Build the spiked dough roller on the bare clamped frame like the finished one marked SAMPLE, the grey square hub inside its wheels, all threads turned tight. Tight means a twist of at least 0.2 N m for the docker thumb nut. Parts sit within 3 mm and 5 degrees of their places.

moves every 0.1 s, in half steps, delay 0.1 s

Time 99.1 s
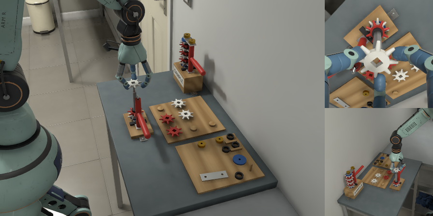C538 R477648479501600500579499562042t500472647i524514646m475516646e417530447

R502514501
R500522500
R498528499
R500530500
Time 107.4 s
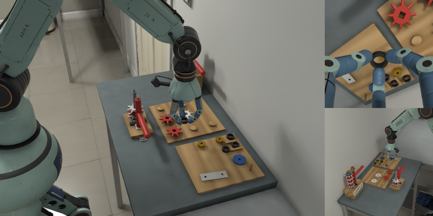C538 R515657446501600499575499567021t500481646i517509647m485509647e446544443

R420468568
R420468568
R420470568
R420470568
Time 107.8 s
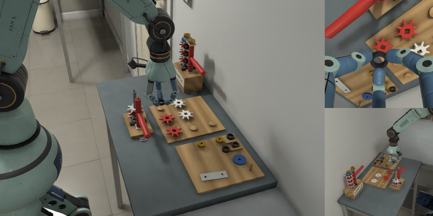C538 R497651460501600499575499567021t500481646i517509647m485509647e431535446

R420472568
R426476562
R442492551
R458504537
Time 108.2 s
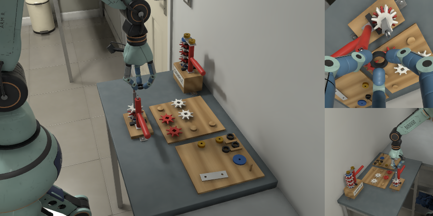C538 R481645474501600499575500567021t500481646i517509647m485509647e418530446

R477508521
Ri496497498
hold
hold
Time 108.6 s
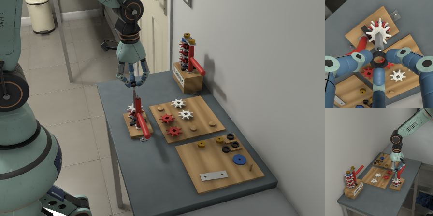C538 R477647478501600499575500567021t500481646i517509647m485509647e416530447

R502502501502500501500
R501504503503500502500
R500512500
R500522500
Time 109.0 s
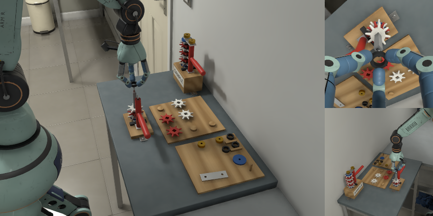C538 R477647478500600501575500567021t500481646i517509647m485509646e417530447

R500528500
R500528500501500498500
R500526500
R498522499
